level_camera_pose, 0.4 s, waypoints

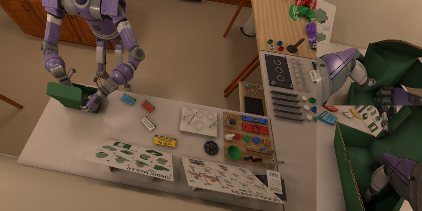R -510 991 493, 1 100 -4, 52 -4 -86, 96, tips 15 -12 122, 21 106 124, 5 100 125, -13 106 121. L -416 868 391, -81 58 10, 12 0 99, 27, tips 14 -18 124, 21 -58 124, 4 -62 125, -13 -57 122. Base. Camera 1826, 5 91 42, 100 -5 0
R373748373501600496552496414096t500500500i500500500m500500500r500500500 L396717348419558510512500599027t500500500i500500500m500500500r500500500 B500500500

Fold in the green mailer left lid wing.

R372752374500600499551499414085t500504501m498499502r500499500 L395718347419558510512500599010t500489499i500508499m500506499r500505500
